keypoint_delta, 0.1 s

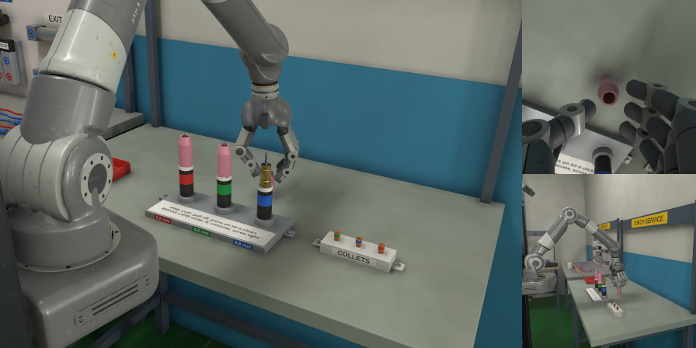R 32 488 1113, 7 100 2, 100 -7 -5, 35, tips 0 -29 174, 30 29 177, 0 29 178, -30 26 178. Camera 570, 1 41 91, 100 -3 0

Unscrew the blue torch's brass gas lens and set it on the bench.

R501461496507499513487501473t500502501i500498500m500498500r500500500
